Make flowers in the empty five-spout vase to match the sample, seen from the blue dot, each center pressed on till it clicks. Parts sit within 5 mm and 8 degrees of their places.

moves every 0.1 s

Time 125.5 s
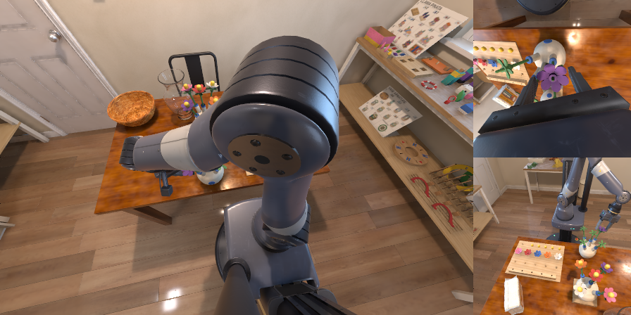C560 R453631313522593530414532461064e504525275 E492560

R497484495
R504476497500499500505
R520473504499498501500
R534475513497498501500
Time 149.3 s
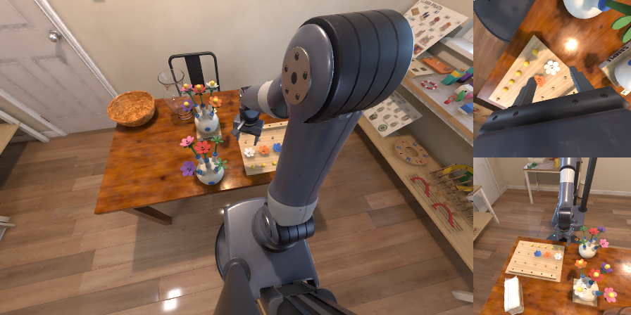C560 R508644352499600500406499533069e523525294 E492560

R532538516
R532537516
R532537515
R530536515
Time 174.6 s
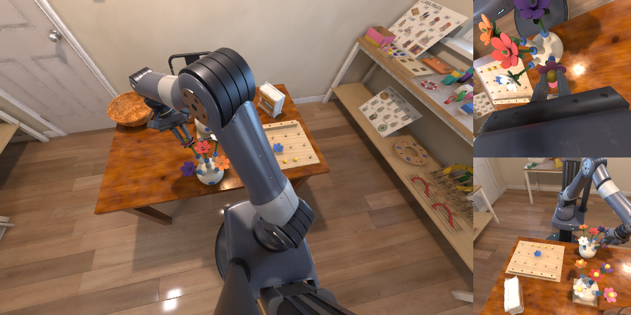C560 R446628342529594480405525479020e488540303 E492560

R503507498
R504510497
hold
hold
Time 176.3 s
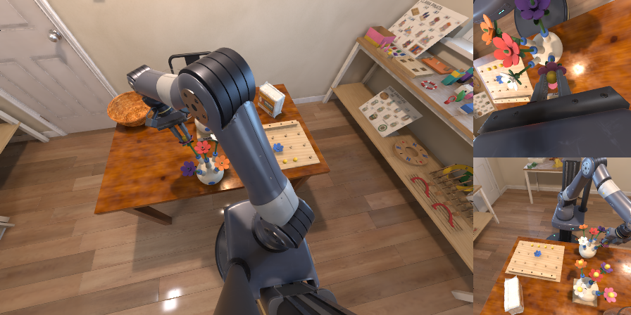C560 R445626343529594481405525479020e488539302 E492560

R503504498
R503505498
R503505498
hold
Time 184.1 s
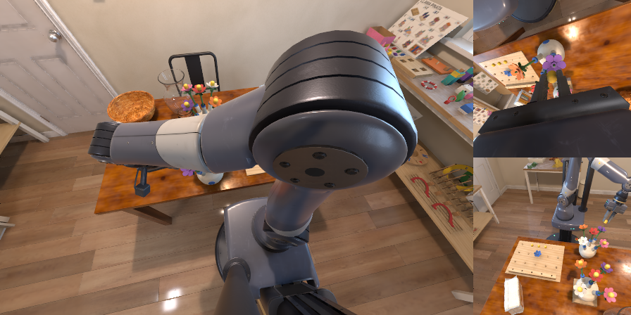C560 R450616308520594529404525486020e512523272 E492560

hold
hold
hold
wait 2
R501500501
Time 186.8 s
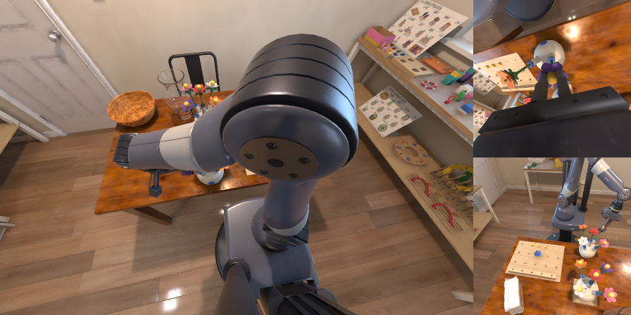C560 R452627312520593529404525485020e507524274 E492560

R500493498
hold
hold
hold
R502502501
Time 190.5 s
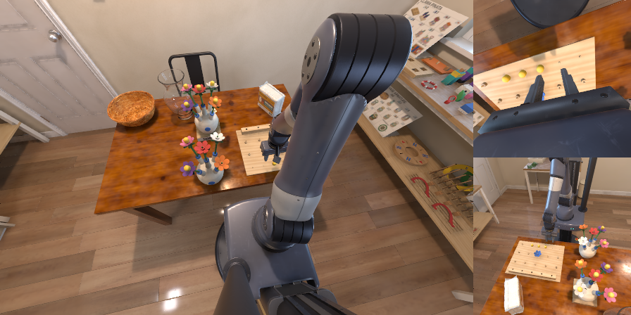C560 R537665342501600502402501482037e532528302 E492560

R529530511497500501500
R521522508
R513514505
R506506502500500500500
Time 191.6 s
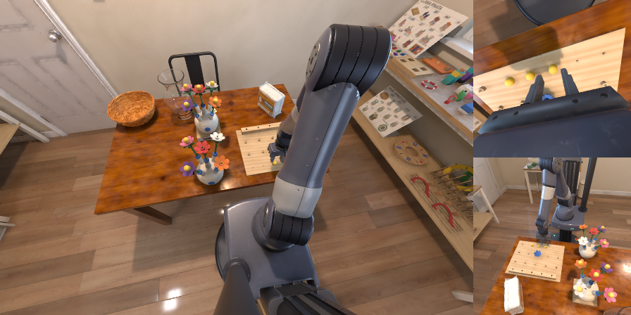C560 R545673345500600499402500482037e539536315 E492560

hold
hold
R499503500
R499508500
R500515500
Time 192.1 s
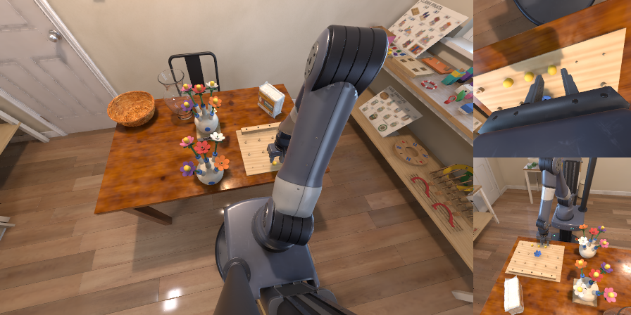C560 R544675345500600499402500482037e539537317 E492560

R500519499
R500516499
R500511500
R500505500
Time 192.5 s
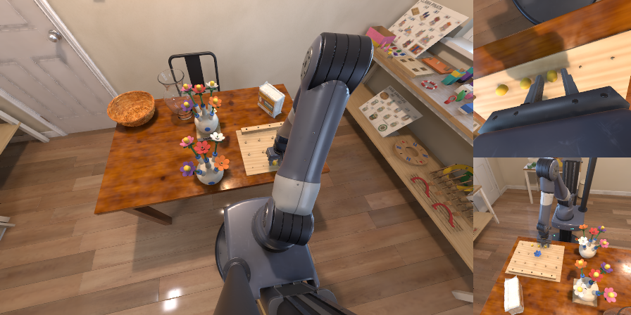C560 R544682345500600499402500482037e540542323 E492560

hold
hold
R500500500500500500463
hold
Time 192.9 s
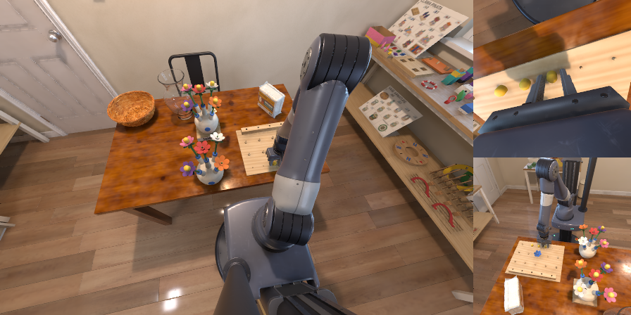C560 R544682345500600499402500482033e540542323 E492560

hold
R500499499
hold
hold
R500499500
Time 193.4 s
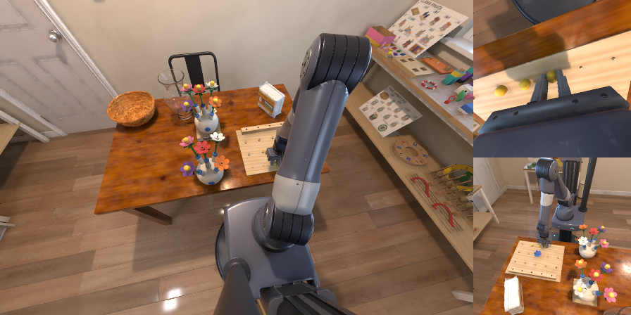C560 R544682345500600499402500482020e540542323 E492560

R500494500
R499487499
R491476497
R481467496
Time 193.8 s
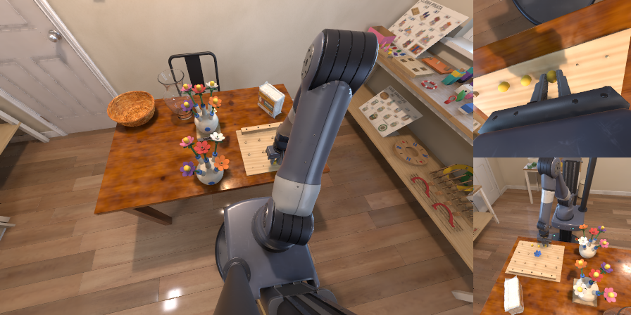C560 R542676345500600499402500481020e538538318 E492560

R470463494
R462462492
R459463491
R458463491
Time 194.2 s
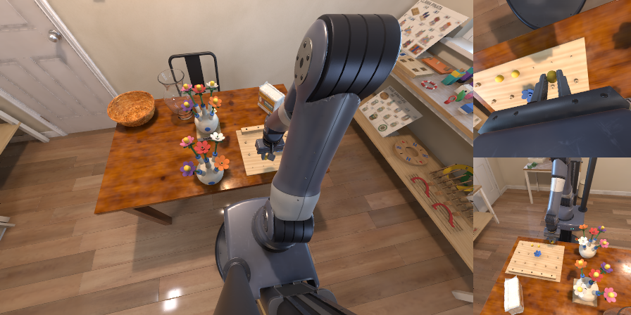C560 R530662342501600499402501482020e528528301 E492560

R458463492
R459463492
R459463492
R458463492
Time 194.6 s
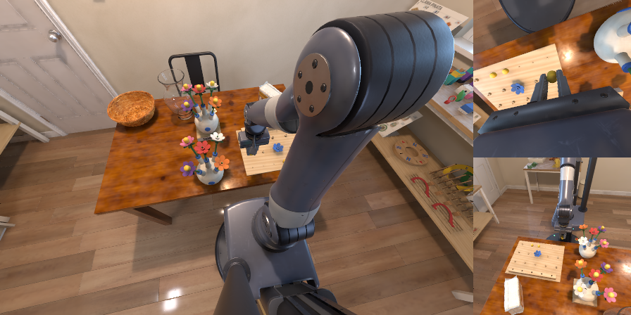C560 R509644338501600500402501481020e525523283 E492560

R459463492
R459462492
R459463492
R458463492
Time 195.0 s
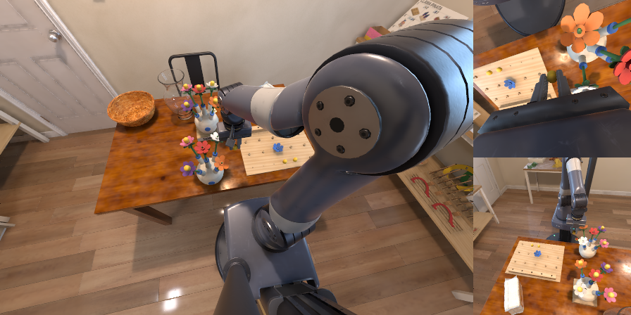C560 R491627335501600500402501481020e525521274 E492560

R458464492
R457465492
R458470493
R461477493
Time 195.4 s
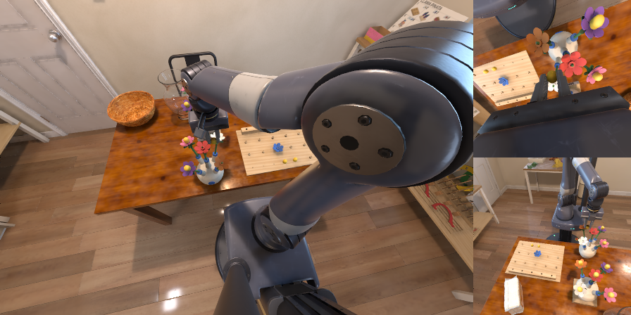C560 R475614332501600500402501481020e524521273 E492560

R471484495
R482490497
R492495499
R498499500500500501500
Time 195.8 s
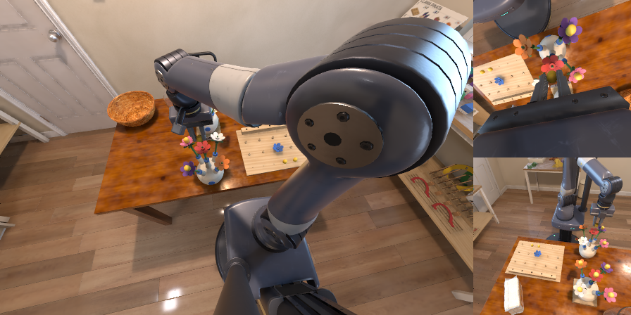C560 R464608330501600499402501481020e521522275 E492560

hold
hold
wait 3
R502499500
hold
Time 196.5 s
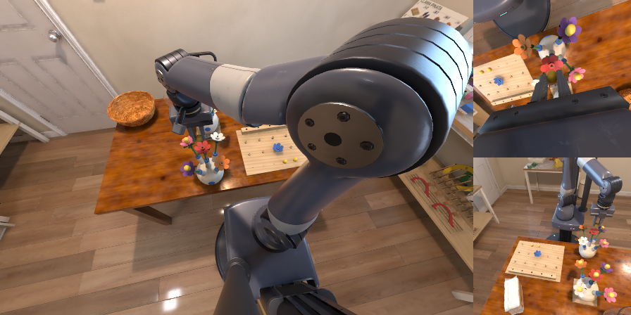C560 R464608330500600499402500481020e522522274 E492560

hold
hold
R501503500
R501507500
R500513500499500500500
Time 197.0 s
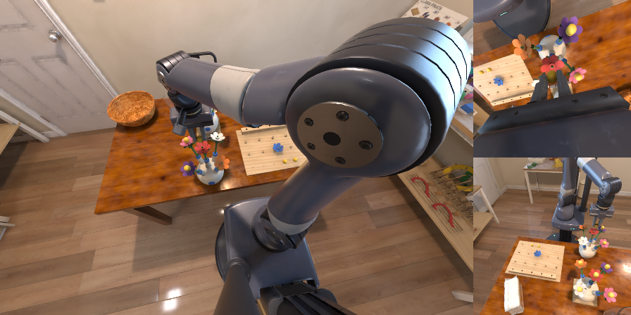C560 R464609330500600499402500481020e521522275 E492560

R500518500
R501518500
R501515499
R501512500
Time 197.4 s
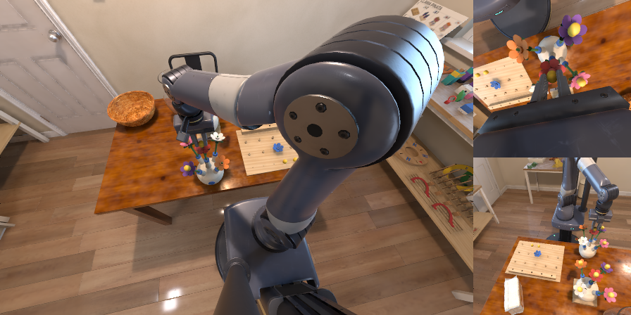C560 R464617330500600498402500481020e519522277 E492560

R501510500
R501509500
R501509500
R501509499
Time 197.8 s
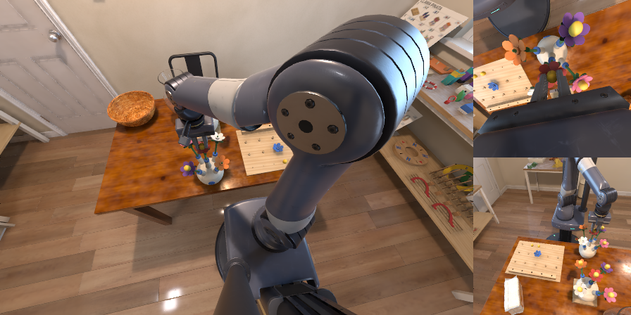C560 R464620330500600499402500481020e518523278 E492560

R501511499
R501510499
hold
R502503499
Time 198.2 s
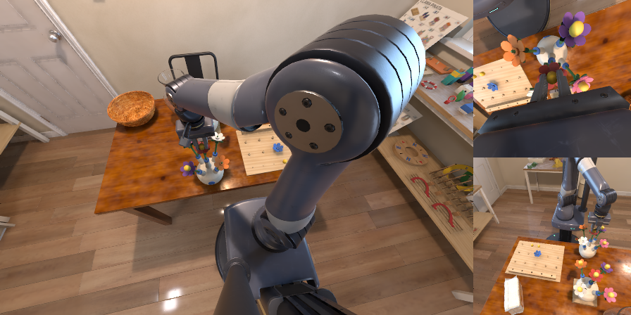C560 R464621330500600499402500481020e517523279 E492560

R502498500
R501493500
R501490500
R501493499
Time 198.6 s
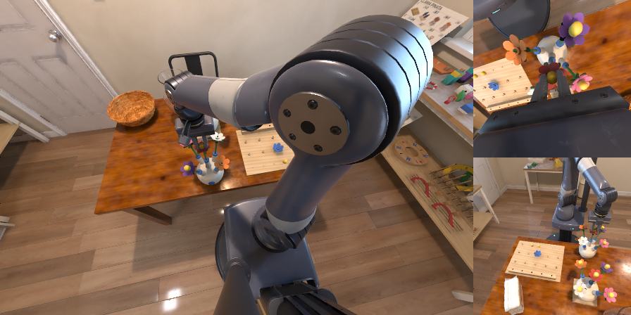C560 R464619330500600499402500481020e518522278 E492560

hold
R501499500
hold
hold
R501502499
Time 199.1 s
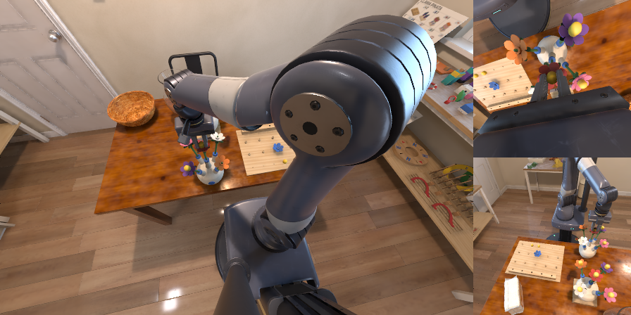C560 R464619330500600499402500481020e518522278 E492560

R501505499
R501507500
R501507500
hold
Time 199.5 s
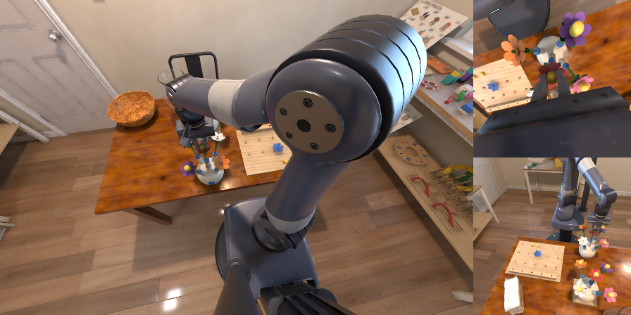C560 R464621330500600499402500481020e517523278 E492560

R501501500500500500511
hold
hold
hold
R501500500
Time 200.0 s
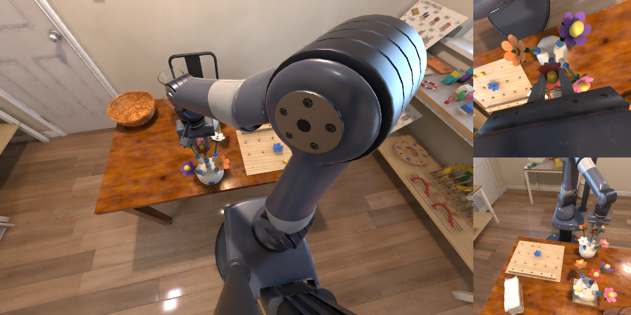C560 R464621330500600499402500481028e517523278 E492560

R501491499
R504482500500500500508
R516477503
R531481506
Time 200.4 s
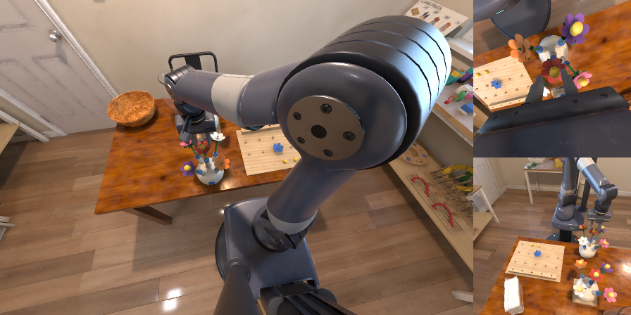C560 R465616330500600499402500481036e521522276 E492560

R542498508
R545516508
R546527509
R545530509
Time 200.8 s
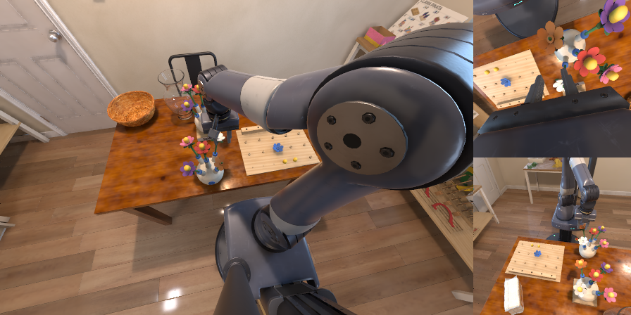C560 R485619334500600498402499481037e526521272 E492560

R545532509
R545532508501500499500
R544532508
R544531508
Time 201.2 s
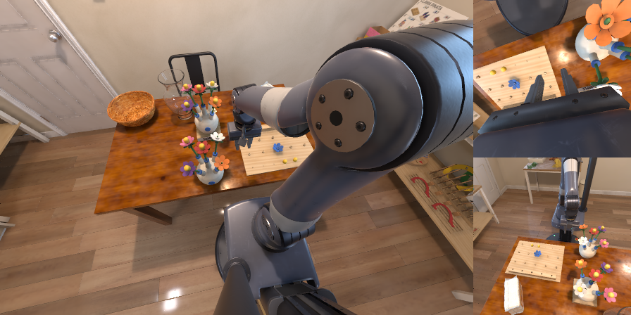C560 R504633337500600499402499481037e526522276 E492560

R544532509
R544532509
R545532509
R545532508
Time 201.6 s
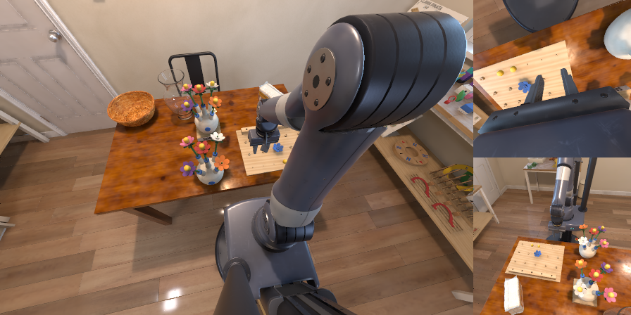C560 R523647341499600499402499481037e528524288 E492560

R544531508
R545532509
R545532509
R544532509
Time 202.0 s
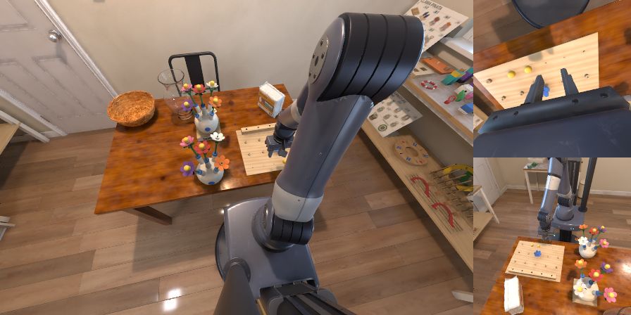C560 R542661345499600499402499481037e536529303 E492560

R540529508
R536526507
R526519505
R516511503
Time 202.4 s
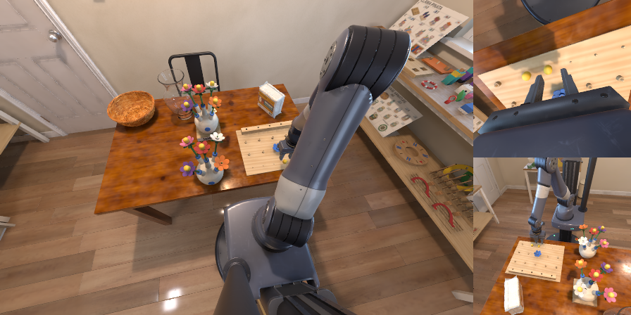C560 R556672347499600499402499481037e546536314 E492560

R508504501
hold
R500500500
hold
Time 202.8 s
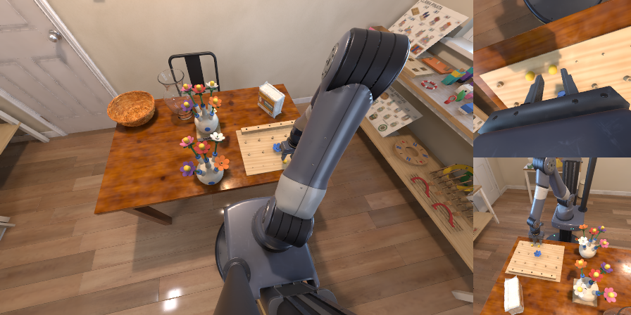C560 R559673348500600499402499481037e547537315 E492560

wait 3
R499500499
hold
hold
R500499500
hold
R500502500
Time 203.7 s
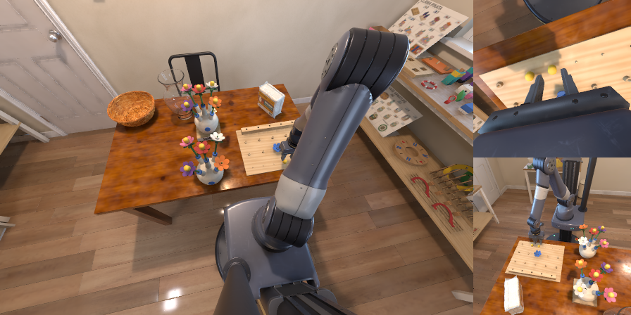C560 R558673348500600499402500481037e547537315 E492560

R500506500
R500511500
R500517500
R500518500
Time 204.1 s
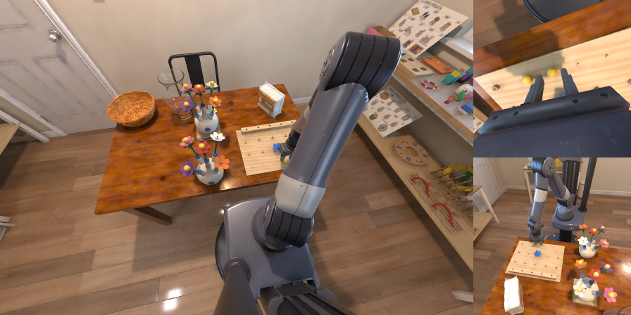C560 R558678348500600499402500481037e548541320 E492560

R500514500
R500508499
hold
hold
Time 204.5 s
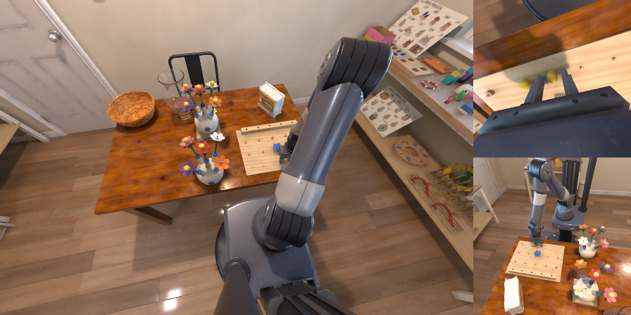C560 R558682348500600499402500481037e549543323 E492560

R500499500500500499463
hold
hold
R500500499
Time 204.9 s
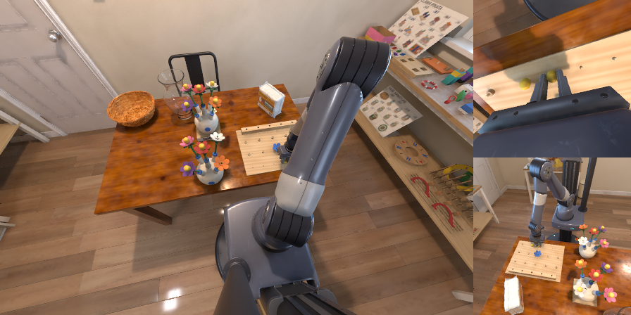C560 R558682348501600499402500481021e549543323 E492560

hold
hold
R500499499
R500494499
R499487499
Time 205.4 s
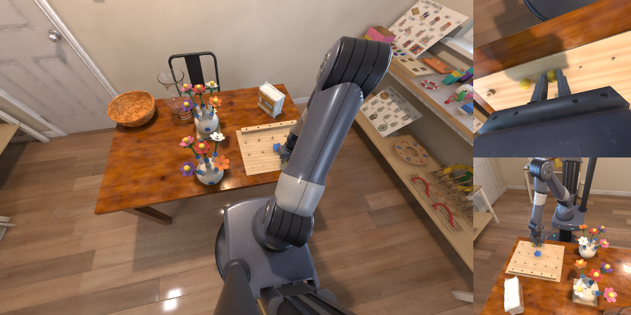C560 R558681348501600499402500481020e549543322 E492560

R491478496501500501500
R482470492502500503500
R472467487502500504500
R465469484502500504500
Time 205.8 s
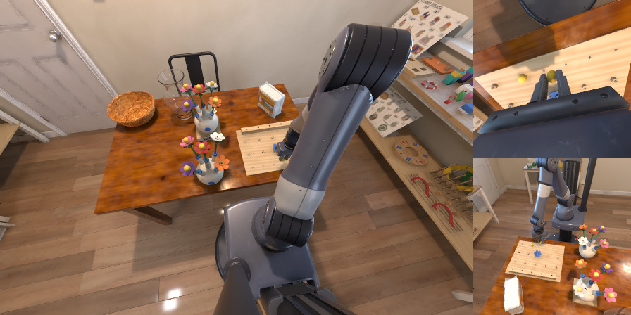C560 R551670345497600501402498482020e542534311 E492560

R462469482503500505500
R461469482503500505500
R460468482503500505500
R460468482503500506500
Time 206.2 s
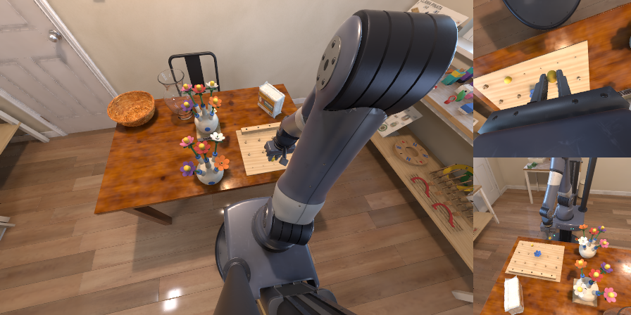C560 R534656337492599506402493481020e533524291 E492560

R461469482503500506500
R461468482503500506500
R461468482503500505500
R460468482503500505500
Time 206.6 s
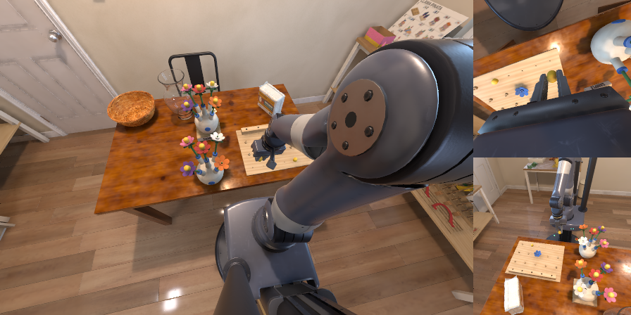C560 R517642329484598511403487481020e529521267 E492560

R460468482502499506500
R461468482502499506500
R460467482503500506500
R461468483503500506500
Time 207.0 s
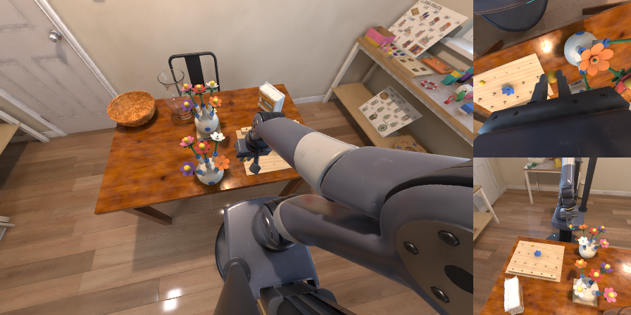C560 R500628321478596516404481480020e536523247 E492560

R464470484502500505500
R469475487502500505500
R477481490
R486488494501500502500
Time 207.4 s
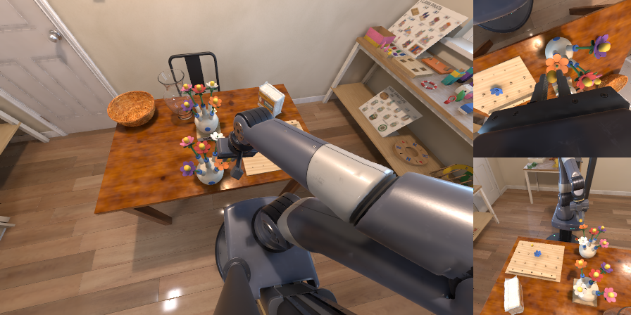C560 R488618316472594519405476479020e547526241 E492560

R493494498
hold
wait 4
R501500501
hold
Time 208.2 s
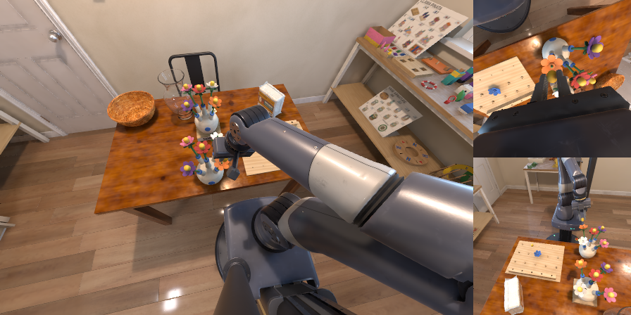C560 R485616315471594519405475479020e548527241 E492560

R500500501
R500500501
hold
hold
R500503501
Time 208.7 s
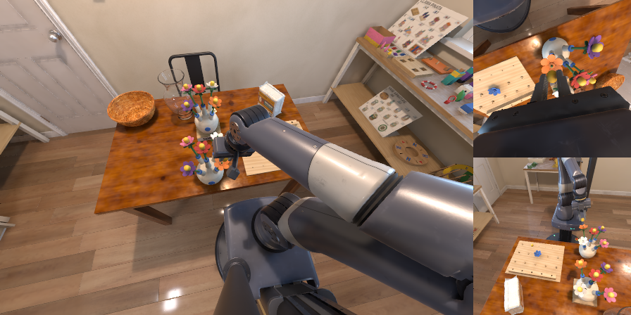C560 R485616315471594519405475479020e548527242 E492560

R499507502499500501500
R497512503
R496516504
R496517504
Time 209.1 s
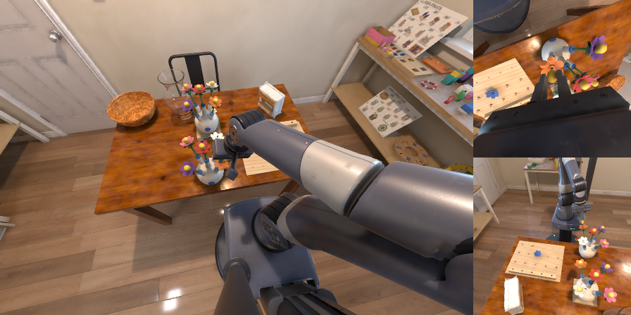C560 R484620316471594518406474479020e545525246 E492560

R496514503
R496511502
R497509502
R498509502
